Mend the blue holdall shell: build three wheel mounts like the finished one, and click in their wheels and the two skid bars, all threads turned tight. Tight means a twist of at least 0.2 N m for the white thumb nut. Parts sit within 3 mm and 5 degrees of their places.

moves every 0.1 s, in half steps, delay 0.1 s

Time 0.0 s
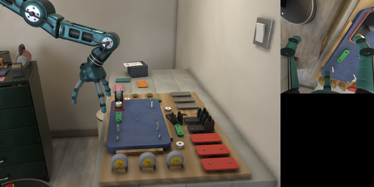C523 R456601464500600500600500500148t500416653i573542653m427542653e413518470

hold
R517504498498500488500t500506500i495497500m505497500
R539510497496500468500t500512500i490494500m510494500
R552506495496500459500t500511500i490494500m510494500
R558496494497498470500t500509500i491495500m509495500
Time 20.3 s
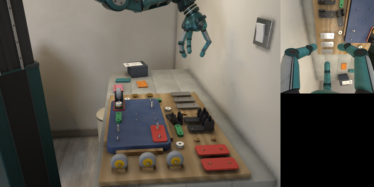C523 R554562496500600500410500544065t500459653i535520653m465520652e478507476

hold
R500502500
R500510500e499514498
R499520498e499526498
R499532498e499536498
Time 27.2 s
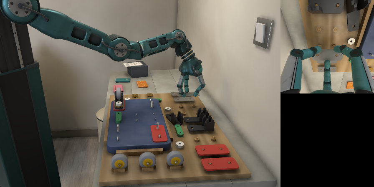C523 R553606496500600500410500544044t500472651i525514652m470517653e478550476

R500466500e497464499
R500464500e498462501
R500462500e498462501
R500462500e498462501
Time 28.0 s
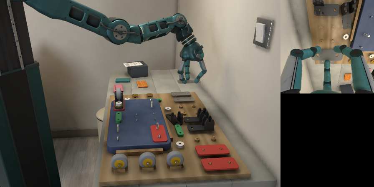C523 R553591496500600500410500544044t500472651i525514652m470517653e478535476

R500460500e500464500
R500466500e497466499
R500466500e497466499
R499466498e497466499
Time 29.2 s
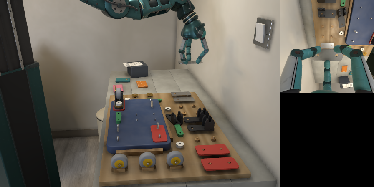C523 R554570496500600500410500544044t500472651i525514652m470517653e478513476

hold
hold
hold
R495502491500506500500
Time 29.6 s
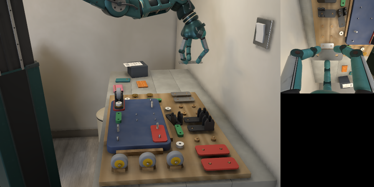C523 R554570496500600500410500544044t500472651i525514652m470517653e478512476

R491508480500512500500
R486518462500522500500
R483524448500532500500
R475534432500542500500
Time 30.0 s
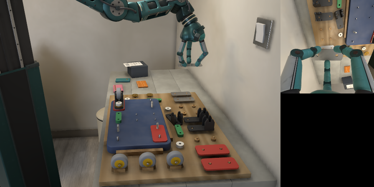C523 R552572491500600500416500554044t500472651i525514652m470517653e477515474

R469540421500548500500
R463544415500552500500
R462544416500554500500
R458544418498556501500
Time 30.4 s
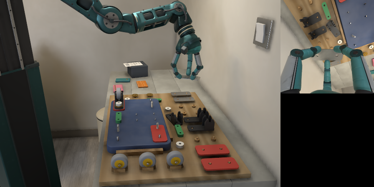C523 R545581474501600501440500580044t500472651i525514652m470517653e473525467

R455544422498556501500
R455546424498556501500
R452546428500556500500
R450544429500556500500
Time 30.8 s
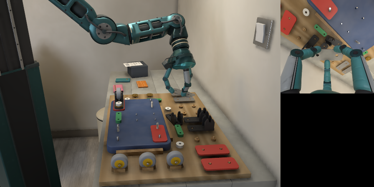C523 R536590458501600500477500597044t500472651i525514652m470517653e468532459

R451544431501558502500
R450546434499560503500
R452544440499558503500
R457540450498550501500
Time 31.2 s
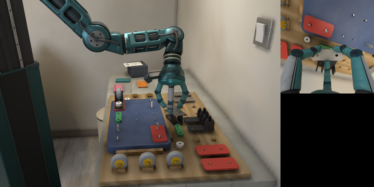C523 R526600444500600500519500598044t500472651i525514652m470517653e464537452

R466532462500540500500
R478524476500526500500
R488516486498514501500
R495506496498506501500
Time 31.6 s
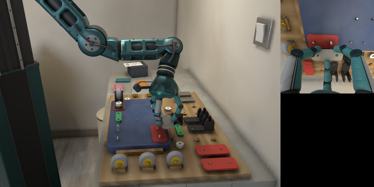C523 R520606436500600500543500590044t500472651i525514652m470517653e462539448

hold
hold
hold
hold
R481504490503498496500
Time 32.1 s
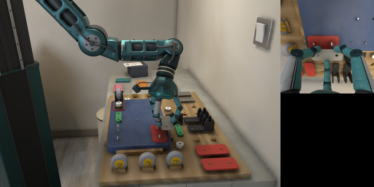C523 R519607436500600499545501589044t500472651i525514652m470517653e462539447

R464506481503496494500
R461506478503496494500
R474502485
R487506493
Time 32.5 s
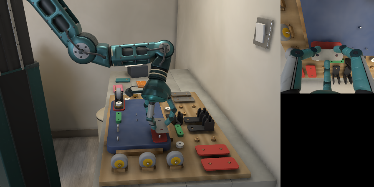C523 R513608433504600501543497590044t500472651i525514652m470517653e454545445

R497510499500500500500
R502516499
R500522500
R500524500
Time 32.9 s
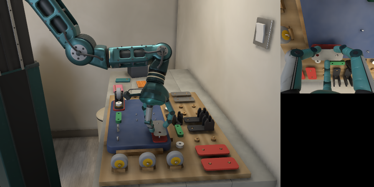C523 R513611432504600501543497590044t500472651i525514652m470517653e452546445

R498522501
R500516500
R500510500
hold
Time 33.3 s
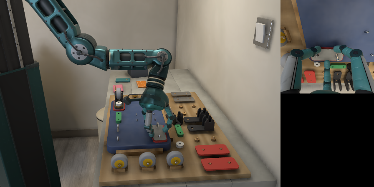C523 R513615432504600501543497590044t500472651i525514652m470517653e453545445

R500502500
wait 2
Rt500500499i497498499m508496498
Rt500496500i501501499m504498498
Rt500492501i505503500m500500499
R500502500500500500500t500492502i507504501m498501500
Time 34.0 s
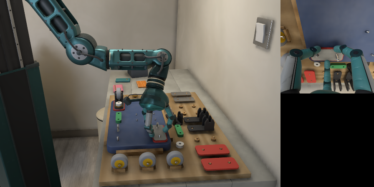C523 R513615432504600501543497590046t500470651i525515652m470517653e453545445

Rt500493501i507504501m497502500
Rt500494501m498501500
Rt500494501
Ri503502501
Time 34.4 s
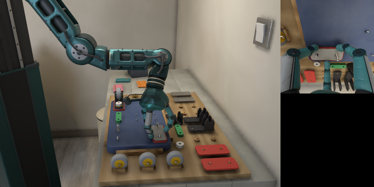C523 R513615432504600501542497590056t500464652i532518652m468518653e453545445

R499500498i501500500
R499498498i499499500
R501490502500498500500t500501500
R502482504500494500500t500502500
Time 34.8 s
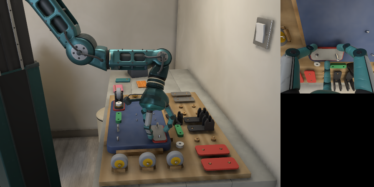C523 R513614432504600501542497591059t500460653i533519653m468518652e453545445

R514474513500478500500t500503500
R530468527501456502500
R547470545499434503500
R559480559498418501500
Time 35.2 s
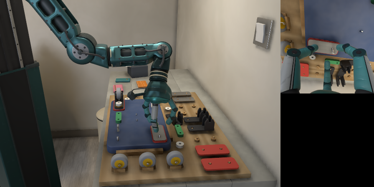C523 R517609436503600502521497598057t500463653i532518653m468518652e453545446

R564492572498408501500
R565498578498406501500
R558504582498410501500
R553512581497420499500
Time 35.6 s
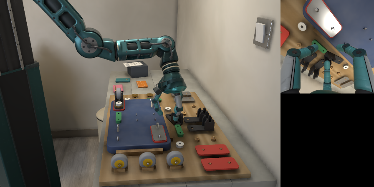C523 R530607451499600502458498591057t500463653i532518653m468518652e458542452

R541518567499438498500
R524518544499460498500
R509514520502482499500
R504506507502494499500
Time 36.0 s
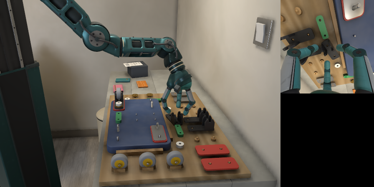C523 R537610463499600499426500567057t500463653i532518653m468518652e462538458

hold
hold
hold
hold
R499510498t500503499i497498499m503498499
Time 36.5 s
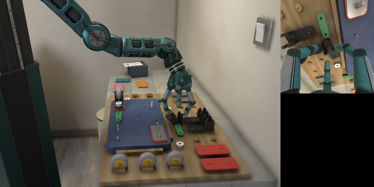C523 R537611464499600500425499567057t500463653i532518653m468518652e462537458

R497520499501500497500t500507498i492496498m507496498
R499532498t500502499i497499499m502499499
R499536498t500499501i501501501m499501501
R500528500t500497501
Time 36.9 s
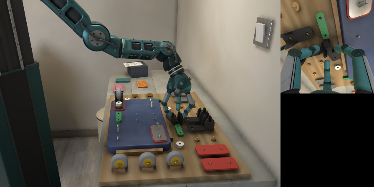C523 R537615463500600500425500566046t500468651i527516651m473516651e463537458

R501518502
R501508502
hold
hold
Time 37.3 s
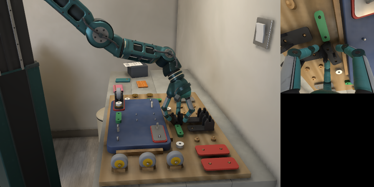C523 R537619464500600500425500567053t500465652i530517653m470517652e465535459

hold
Rt500505500i495497500m505497500
Rt500511500i490494500m510494500
Rt500502500i496498499m504498499
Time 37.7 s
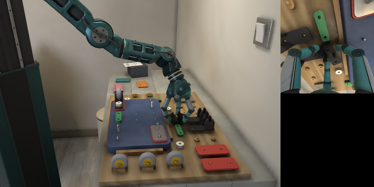C523 R537619464500600501425500567048t500468652i528516653m472516653e465535459

Rt500506498i491495497m508495497
Rt500509496i488493494m512493494
Rt500511496i488493495m513492495
hold
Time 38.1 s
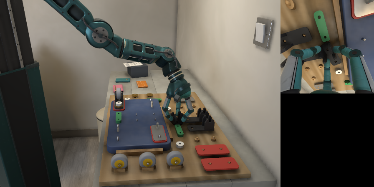C523 R537619464500600500425500567038t500472652i522513651m476514652e465535459

R500498500
R500492500i490494496
R500488500
R498482496
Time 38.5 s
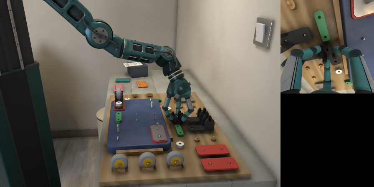C523 R537618464500600500425500567037t500472652i522513651m477514652e465535459

R498474492
R492466473500506500500
R481458444500512500500m512492495
R469458412500518500500m512492495
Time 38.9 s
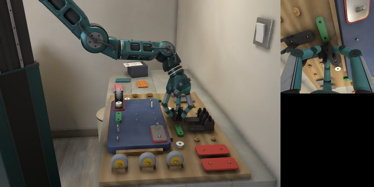C523 R536612460501600500427500569037t500472652i522513651m477514652e461539457

R459464386500522500500m511492495
R456472376498524501500i491494496m511492495
R457474382499522503500i491494496m511491495
R466480407499518503500i491494496m511491495
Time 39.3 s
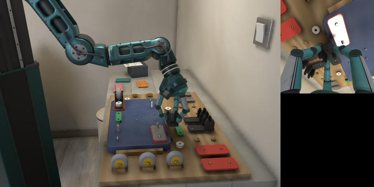C523 R528605437501600500439500579037t500472652i522513651m477514652e451546447

R479490441498512501500i491494496m511491494
R489498472i491494496m511491494
R497498490500502500500i491494497m511491495
Ri491494496m511491495
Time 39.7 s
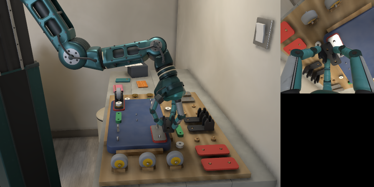C523 R523603425500600500444500583037t500472652i522513651m477513651e448548442

R500500500i491493496m511491495
Ri491493496m511491495
Ri491493496m511491495
Ri491493496m510490495
Ri491493496m510490495
Ri491493496m510490495
R491500500i491493496m510490495
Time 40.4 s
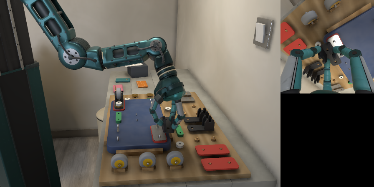C523 R523603425500600500445500583037t500472652i522513652m477513652e448548442

R472502499i491493496m510490495
R461504499499500498500i491493496m510490495
R467504497i491493496m510490495
R479504500t500510496i491493496m510490495
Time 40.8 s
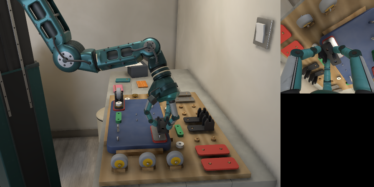C523 R518604425501600500445501583037t500472652i522513652m477513652e443550442

R493508499i491493496m510490495
R500514500498498501500i492493496m510490495
R503520501i492493496m510490495
R501522502500500500500i492493496m510489495
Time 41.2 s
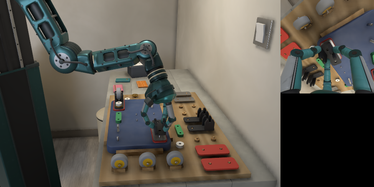C523 R516606425501600499444501583037t500472651i522513652m477514652e440551442

R500520500i492493496m510489495
R497516499i492493496m510489495
R499512498i492493496m510489495
R500508500i492493497m510489495
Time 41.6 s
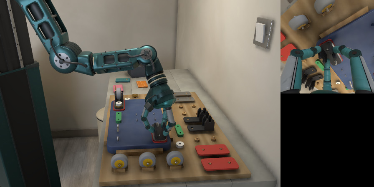C523 R516610425501600499444501583037t500472651i522513651m477514652e440551442

Ri492493497m510489495
Ri492493497m510489495
Rt500511496i492493496m510489495
Ri492493496m510489495
Rt500505499i496497499m505494498
R500500500t500499500i500500501m501500500
Ri501500500m499500500
Rt500499500i501501500m499501500
Rt500499500i502501500m498501500
Rt500498500i503501500m498501500
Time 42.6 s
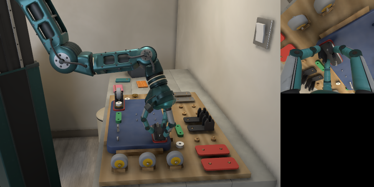C523 R516610425501600499444501583042t500470652i524514652m475515652e440552442

Rt500497500m498501500
Rt500498500i503501500m498501500
Ri503502500m498501500
hold
R500498500t500499500i502501500m499501500
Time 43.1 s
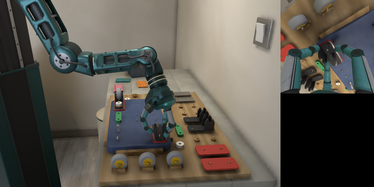C523 R516610425501600499444501583048t500467652i528516652m472516652e440552442

R500496500
R500488500
R500476500
R499464510500496500500
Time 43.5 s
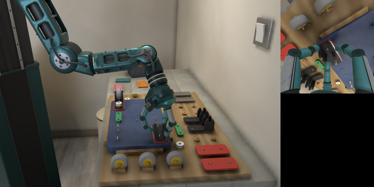C523 R516609425501600499444501583050t500466652i529517652m471517652e440552442

R497456524500490500500
R495464553500480500500
R491486589501466502500
R486506617501456502500
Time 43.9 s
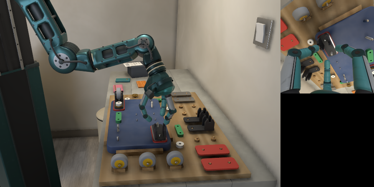C523 R516601433502600499436501577050t500466652i529517652m471517652e439552444

R482512630500450500500
R478516637500448500500
R478516639501448502500
R475516639501448502500
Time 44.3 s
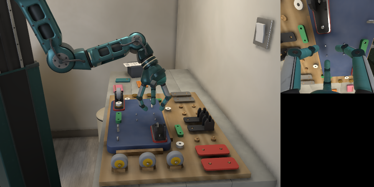C523 R511604460501600499413501549050t500466652i529517652m471517652e433554450

R473516640503448501500
R470516641503448501500
R468516642503450501500
R463516643503450501500
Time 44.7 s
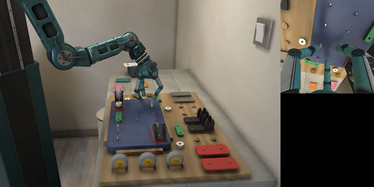C523 R505607489500600499401500514050t500466652i529517652m471517652e432553456

R461516642502448499500
R462518636500450500500
R462522627501454502500
R468522601503464501500
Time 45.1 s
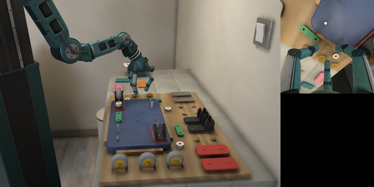C523 R497611518500600499402500478050t500466652i529517652m471517652e433551466

R478520564503476501500
R489512531503488501500
R497504511
hold
